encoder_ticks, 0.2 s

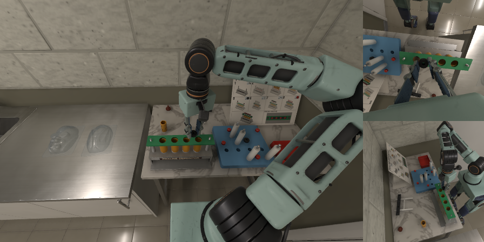R joints 61 61 120 127 -49 94 -125, 317 74 239, 0 -1 -100, -36 93 -1, 28. Torso joints 411. Base. Camera -1 132 647, 68 -2 -74, -3 -100 0
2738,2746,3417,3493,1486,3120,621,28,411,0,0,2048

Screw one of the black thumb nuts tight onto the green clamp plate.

2616,2738,3386,3457,1471,3111,552,20,412,0,0,2048
